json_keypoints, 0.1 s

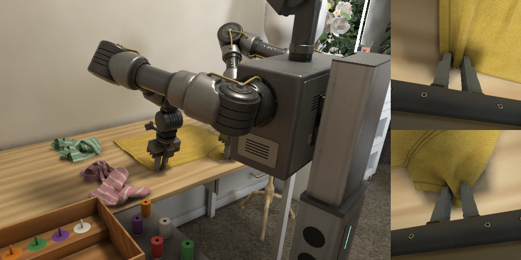R 338 -117 795, 17 -2 -98, -17 -98 -1, 17. L 459 141 796, 26 -4 -97, -17 -99 0, 18. Base. Camera -342 852 1392, 61 -69 -39, -74 -68 4
{"right": {"points": [317.4, -114.2, 913.4, 341.5, -98.6, 795.4, 335.1, -135.4, 795.1]}, "left": {"points": [427.9, 145.5, 911.5, 455.7, 122.1, 795.6, 462.2, 159.2, 795.8]}, "base": [0.0, 0.0, 0.000]}

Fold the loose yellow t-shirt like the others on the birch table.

{"right": {"points": [317.9, -115.1, 911.3, 341.3, -102.5, 793.2, 335.8, -133.4, 793.0]}, "left": {"points": [427.6, 142.7, 909.4, 455.7, 122.5, 793.5, 461.0, 152.9, 793.6]}, "base": [-0.1, 0.0, 0.000]}
